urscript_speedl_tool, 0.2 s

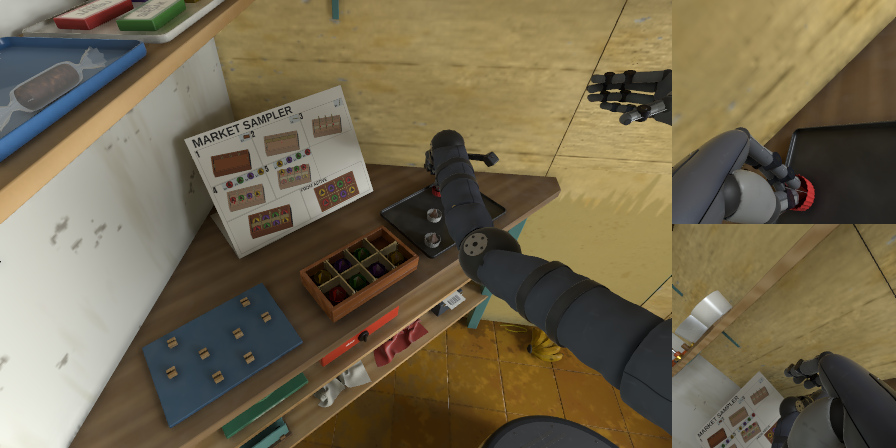R 409 275 526, -97 19 13, 13 0 99, 96, tips 15 -12 123, 21 106 124, 4 106 125, -13 107 122, -28 104 102. L 265 655 798, -4 100 5, -29 3 -96, 0, tips 15 -40 125, 24 -52 126, 7 -52 126, -10 -40 62, -21 -40 56. Camera 693, -2 71 71, 100 3 0

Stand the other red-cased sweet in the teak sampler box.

speedl(in_tool([0.000, 0.000, 0.000, 0.00, 0.00, 0.00]), a=5) # right
rq_move(0) # right
set_thumb([0.000, 0.000, 0.000]) # right
set_index([0.000, 0.000, 0.000]) # right
set_middle([0.000, 0.000, 0.000]) # right
set_ring([0.000, 0.000, 0.000]) # right
set_little([0.000, 0.000, 0.000]) # right
speedl(in_tool([-0.011, 0.014, -0.087, 0.02, -0.01, -0.07]), a=5) # left
rq_move(254) # left
set_thumb([0.000, 0.000, 0.000]) # left
set_index([0.000, 0.000, 0.000]) # left
set_middle([0.000, 0.000, 0.000]) # left
set_ring([0.000, 0.000, 0.000]) # left
set_little([-0.002, -0.005, -0.006]) # left
